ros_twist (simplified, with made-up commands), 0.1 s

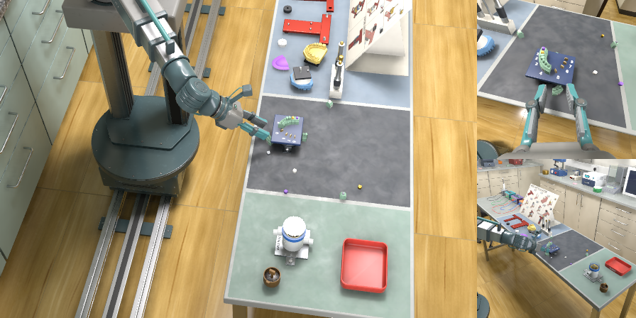R 452 519 917, -12 78 -61, 96 24 12, 35. Base. Camera 1635 642 2367, -59 -10 -80, -15 99 -1

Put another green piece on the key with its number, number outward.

twist: {linear: {x: 0.019, y: -0.028, z: -0.060}, angular: {x: 0.56, y: 0.46, z: -0.22}}
gripper: {position: 0.035}
cmd_vel: {linear: {x: 0.000, y: 0.000}, angular: {z: 0.00}}
